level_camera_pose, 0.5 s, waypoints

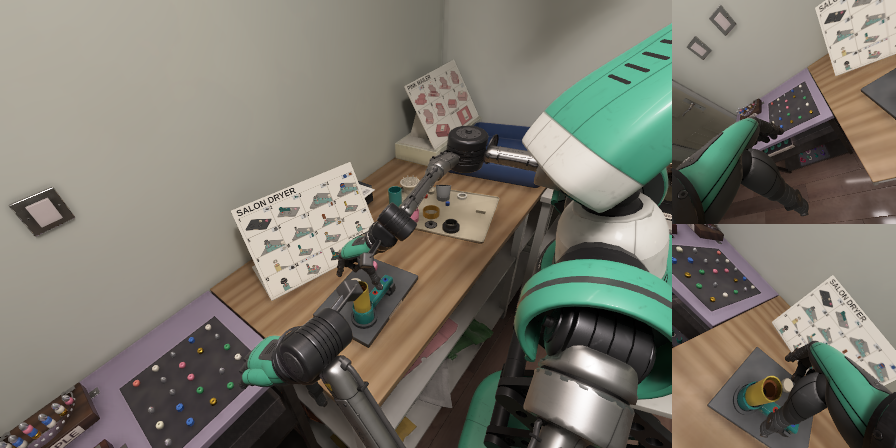R -36 627 609, 0 100 0, -85 0 53, 68, tips 15 -10 124, 17 102 125, 6 45 84, -10 40 66, -21 39 59. L -150 521 294, 0 100 0, 85 0 -52, 96, tips 15 12 123, 21 -106 124, 4 -106 125, -13 -107 122, -28 -104 102. Base. Camera 799, -9 59 80, 99 15 0
R491657402500600500415500553068t500500500i500500500m500500500r500500500l500500500 L463630323500600500585500448096t500500500i500500500m500500500r500500500l500500500 B500500500

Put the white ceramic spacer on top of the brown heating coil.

R492657404500600500415500553060t500509501i498494501m500499491
